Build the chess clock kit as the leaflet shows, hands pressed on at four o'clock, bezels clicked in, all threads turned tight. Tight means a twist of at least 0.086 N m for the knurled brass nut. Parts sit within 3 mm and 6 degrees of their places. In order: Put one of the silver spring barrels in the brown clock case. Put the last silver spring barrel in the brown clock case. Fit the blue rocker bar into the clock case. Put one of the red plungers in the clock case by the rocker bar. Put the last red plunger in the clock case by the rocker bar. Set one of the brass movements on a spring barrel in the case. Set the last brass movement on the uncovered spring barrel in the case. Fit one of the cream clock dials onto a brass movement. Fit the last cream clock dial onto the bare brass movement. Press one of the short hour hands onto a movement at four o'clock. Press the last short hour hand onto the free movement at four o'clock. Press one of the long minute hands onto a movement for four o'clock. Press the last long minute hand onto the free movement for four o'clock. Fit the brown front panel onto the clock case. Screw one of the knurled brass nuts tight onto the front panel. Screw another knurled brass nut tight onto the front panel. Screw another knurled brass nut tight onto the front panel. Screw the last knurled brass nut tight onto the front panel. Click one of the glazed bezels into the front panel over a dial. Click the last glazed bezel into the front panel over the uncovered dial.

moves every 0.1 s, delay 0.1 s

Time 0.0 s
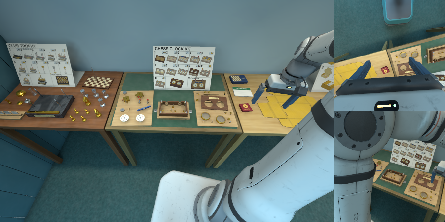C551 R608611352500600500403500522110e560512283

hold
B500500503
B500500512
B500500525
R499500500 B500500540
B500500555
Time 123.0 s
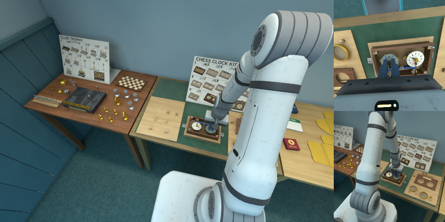C551 R565674360500600500405500530009e558530322

hold
hold
hold
R500500499500500500525
hold
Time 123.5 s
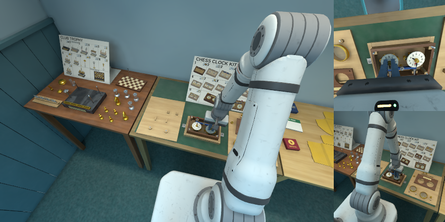C551 R565674360500600500405500530009e558530323

R500499500
hold
hold
hold
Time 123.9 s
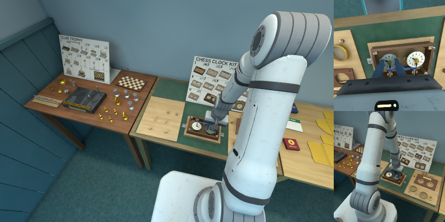C551 R565674360500600500405500530034e558530323

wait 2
R501499500
R504490500
R511481500
R528482500501500500500
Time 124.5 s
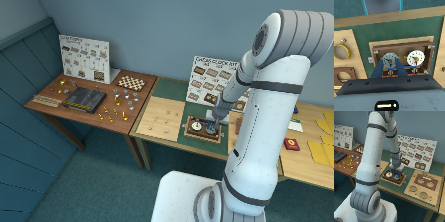C551 R569669360500600500405499530034e559528320

R545489500502500499500
R554496501502501499500
R555499501503501499500
R555500501503501499500
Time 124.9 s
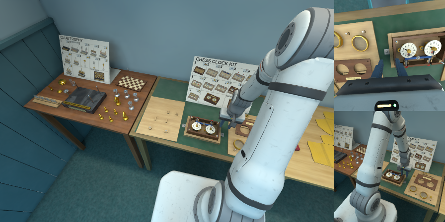C551 R591667360500600504405499531034e569528316

R556500501503502499500
R556500501503502498500
R555501501503501498500
R553506501503501498500
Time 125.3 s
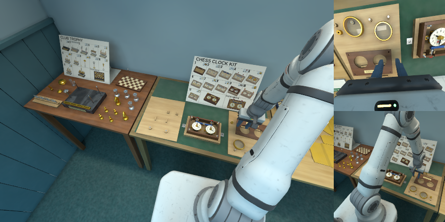C551 R615668361502600509406499533034e582531314

R549514501503501499500
R534521501
R518524500
R506516500
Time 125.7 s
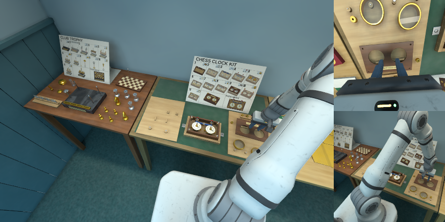C551 R627676361502599511406499533034e593539316

hold
hold
hold
hold
